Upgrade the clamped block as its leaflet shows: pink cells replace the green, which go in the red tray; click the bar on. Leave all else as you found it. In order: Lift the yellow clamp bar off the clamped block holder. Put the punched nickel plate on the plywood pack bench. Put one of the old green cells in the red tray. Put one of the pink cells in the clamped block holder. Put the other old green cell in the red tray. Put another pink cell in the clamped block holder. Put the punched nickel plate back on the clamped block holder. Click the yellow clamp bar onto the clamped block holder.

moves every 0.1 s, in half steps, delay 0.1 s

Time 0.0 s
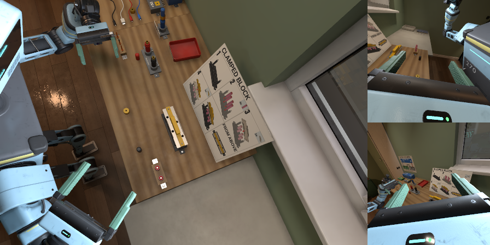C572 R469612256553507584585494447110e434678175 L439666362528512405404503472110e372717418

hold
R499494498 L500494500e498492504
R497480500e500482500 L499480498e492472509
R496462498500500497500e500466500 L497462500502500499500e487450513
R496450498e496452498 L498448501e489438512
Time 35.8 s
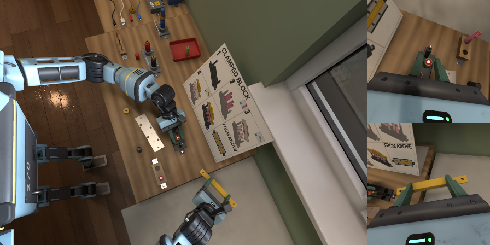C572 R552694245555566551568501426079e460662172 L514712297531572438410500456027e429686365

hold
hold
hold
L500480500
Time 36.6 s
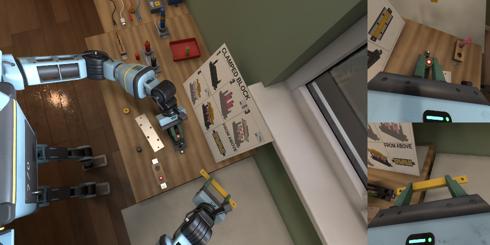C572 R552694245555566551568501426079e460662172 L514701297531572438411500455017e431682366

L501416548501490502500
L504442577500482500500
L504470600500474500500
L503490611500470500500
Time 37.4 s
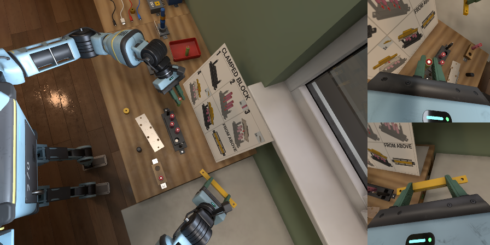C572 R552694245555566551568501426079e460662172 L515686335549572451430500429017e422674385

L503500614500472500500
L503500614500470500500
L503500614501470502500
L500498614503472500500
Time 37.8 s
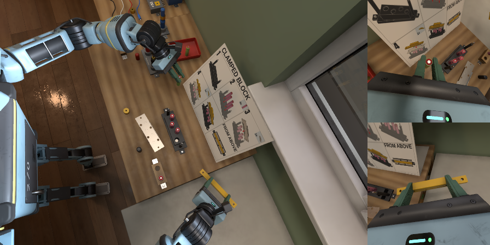C572 R552694245555566551568501426079e460662172 L516686359559572463447500415017e413673393

L501498615502472499500
L501500615500472500500
L500502614500472500500
L502500612502470499500
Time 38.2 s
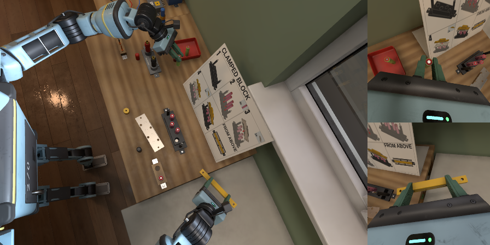C572 R552694245555566551568501426079e460662172 L516685384565572476466500406017e407670398

L500502614502470499500
L500512611500468500500
L500530604500468500500
L500558575503480500500
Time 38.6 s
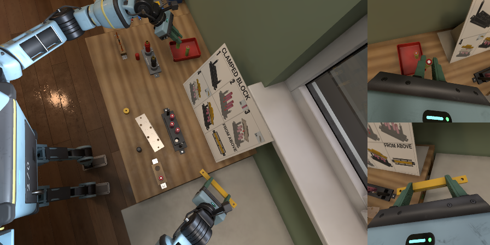C572 R552694245555566551568501426079e460662172 L516688409569572492488500401017e405668401

L498576545
L500570518
L499548506
L500524500
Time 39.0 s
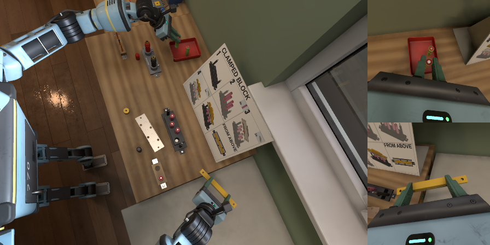C572 R552694245555566551568501426079e460662172 L516702417569572496494501400017e404672400

hold
hold
L499516498
L499530498
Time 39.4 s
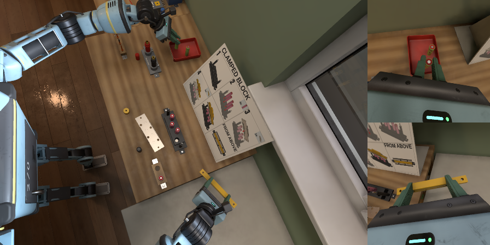C572 R552694245555566551568501426079e460662172 L516704418569572497494501400017e404673400

L500536500
L502530499
L500526500
L498520501500500500515
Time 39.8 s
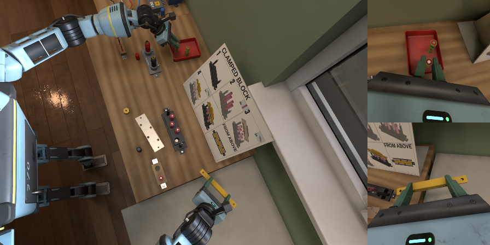C572 R552694245555566551568501426079e460662172 L516711417569572496494501400017e404676399

L500510500
hold
hold
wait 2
L500478500
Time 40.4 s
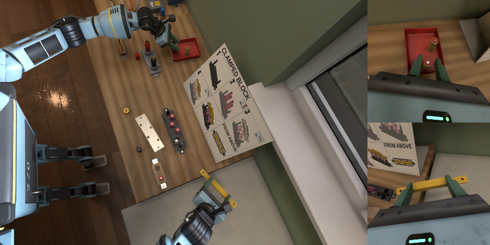C572 R552694245555566551568501426079e460662172 L516713417569572496494501400032e404677398

L499456496
L497440477499502498500
L495440450500504500500
L492456421500508500500
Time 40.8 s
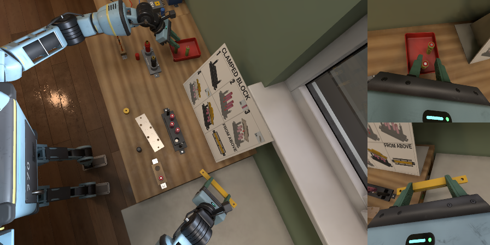C572 R552694245555566551568501426079e460662172 L516705415569572496493500400032e403674400

L489478401498512501500
L488494391498514501500
L488498391500514500500
L488500391500514500500
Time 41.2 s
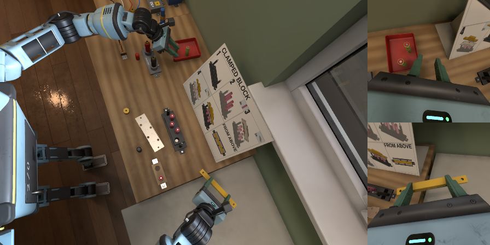C572 R552694245555566551568501426079e460662172 L514699395569572491486500401032e400674401

L488500391497512500500
L488500391497512500500
L487500389500514500500
L488498391500514500500
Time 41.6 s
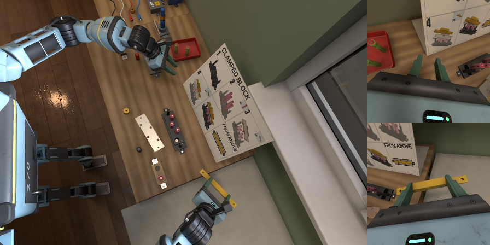C572 R552694245555566551568501426079e460662172 L511699372568572484477500403032e401677400

L488500391500512500503
L488498391500512500500
L488498391498512501500
L488498391498514501500
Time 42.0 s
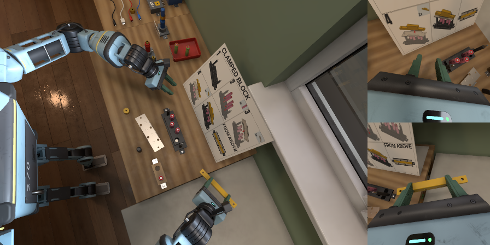C572 R552694245555566551568501426079e460662172 L508699348566572478468501405035e407681395

L487500392500514500500
L485500391500512500500
L487500392500512500500
L488498391500512500500
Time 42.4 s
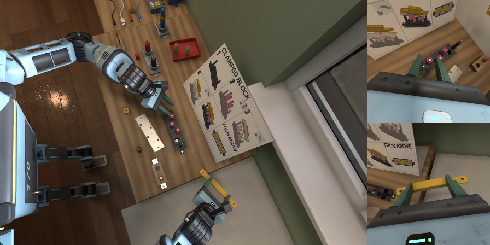C572 R552694245555566551568501426079e460662172 L506698324563572472459500409035e415684386

L488498391499512498500
L487498392499512498500
L487500392500514500500
L487498392500514500500
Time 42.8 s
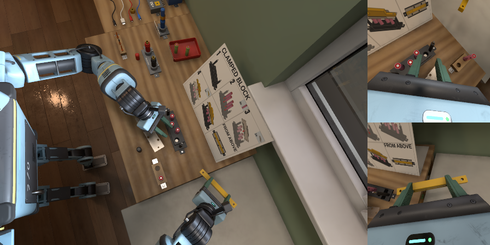C572 R552694245555566551568501426079e460662172 L503698300561572466451500413035e423687374

L487500392500512500500
L487500392500512500500
L487498392500512500500
L488498396500512500500
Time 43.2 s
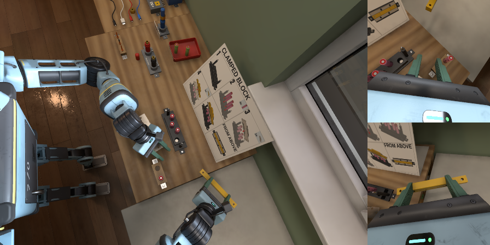C572 R552694245555566551568501426079e460662172 L500698276557572460443500418035e431687359

L488502406500510500500
L492514439499506498500
L498524473
L501520494
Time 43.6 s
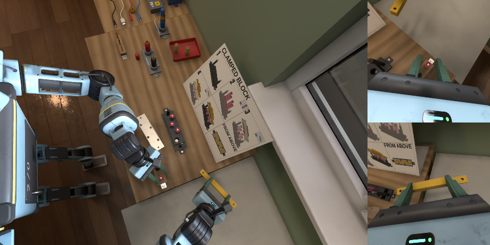C572 R552694245555566551568501426079e460662172 L498699257554572456437500422035e435687346

hold
hold
hold
L500516500501502502497
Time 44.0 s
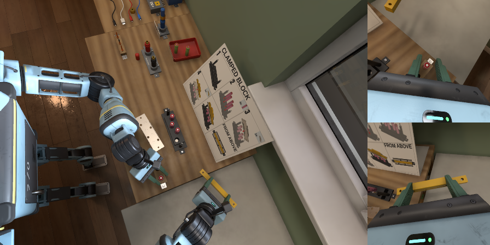C572 R552694245555566551568501426079e460662172 L498702256554572456437500422035e435688345

L497532500
L497538500
L498534501498500501500
L498532501
